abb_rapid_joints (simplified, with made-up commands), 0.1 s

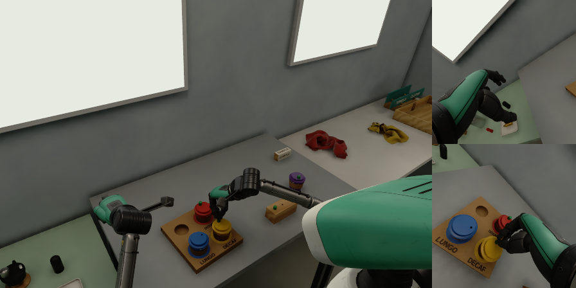R joints 56 27 -51 105 33 -88 42, 531 -49 110, -1 0 -100, 98 20 -1, 0, tips 15 41 125, 24 52 126, 7 51 126, -10 40 66, -22 39 60. L joints 41 41 -19 113 26 -80 32, 588 262 211, 34 3 -94, -94 -7 -34, 80, tips 15 1 124, 24 -94 125, 7 -94 125, -10 -40 66, -22 -39 59. Torso joints 297. Base. Camera -44 382 852, 69 -49 -54, -56 -82 3
T_ROB_R: MoveAbsJ [55.9,26.8,-50.7,104.7,33.1,-88.1,42.4], v10, fine, tool0;
T_ROB_R: g_MoveTo 0.0;
T_ROB_R: Set_thumb [15.2,40.6,124.8];
T_ROB_R: Set_index [24.1,52.0,125.7];
T_ROB_R: Set_middle [6.7,51.3,126.0];
T_ROB_R: Set_ring [-10.0,40.2,66.1];
T_ROB_R: Set_little [-21.7,39.2,59.8];
T_ROB_L: MoveAbsJ [41.2,41.4,-19.2,112.8,25.7,-79.6,32.3], v10, fine, tool0;
T_ROB_L: g_MoveTo 79.8;
T_ROB_L: Set_thumb [15.2,0.7,124.5];
T_ROB_L: Set_index [23.9,-94.0,125.5];
T_ROB_L: Set_middle [6.6,-94.2,125.2];
T_ROB_L: Set_ring [-10.1,-40.3,65.7];
T_ROB_L: Set_little [-21.7,-38.6,59.0];
Set_torso [297.0];
Set_base [0.0,0.0,0.0];

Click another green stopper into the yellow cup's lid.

T_ROB_R: MoveAbsJ [55.7,26.8,-50.9,104.6,32.9,-87.9,42.4], v20, fine, tool0;
T_ROB_R: Set_thumb [15.7,50.6,121.2];
T_ROB_R: Set_index [22.5,47.2,123.6];
T_ROB_R: Set_middle [5.7,46.3,122.9];
T_ROB_R: Set_ring [-10.0,40.2,63.6];
T_ROB_R: Set_little [-20.7,39.2,57.3];
T_ROB_L: g_MoveTo 79.9;
T_ROB_L: Set_thumb [15.3,0.6,124.5];
T_ROB_L: Set_index [23.9,-94.0,125.4];
T_ROB_L: Set_middle [6.6,-94.4,125.2];
T_ROB_L: Set_ring [-10.2,-40.4,65.3];
T_ROB_L: Set_little [-21.2,-38.5,58.9];
Set_base [0.1,0.1,0.0];
